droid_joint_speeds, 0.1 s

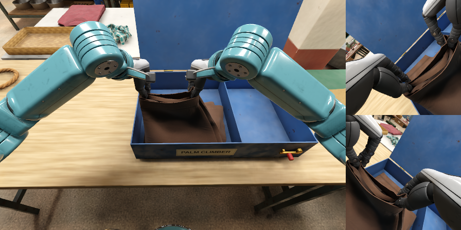R joints 63 26 -53 116 40 -93 60, 492 -59 227, -2 17 -98, 99 15 0, 0, tips 15 38 125, 22 50 125, 6 51 126. L joints 64 27 -53 116 38 -97 56, 494 82 227, -1 -7 -100, -99 16 0, 0, tips 17 -36 124, 22 -49 125, 3 -47 122. Torso joints 330. Base. Head 0 52. Camera 135 0 579, 61 0 -79, 0 -100 0

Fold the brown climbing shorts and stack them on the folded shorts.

[0.11, -0.09, 0.04, -0.43, 0.15, 0.11, -0.24, 1.00, 0.000, 0.000, 0.000, 0.000, 0.000, 0.000, 0.000, 0.000, 0.000, 0.09, -0.11, 0.01, -0.42, 0.07, 0.15, -0.23, 1.00, 0.000, 0.000, 0.000, 0.000, 0.000, 0.000, 0.000, 0.000, 0.000, 0.000, 0.000, 0.000, 0.00, 0.00, 0.00]
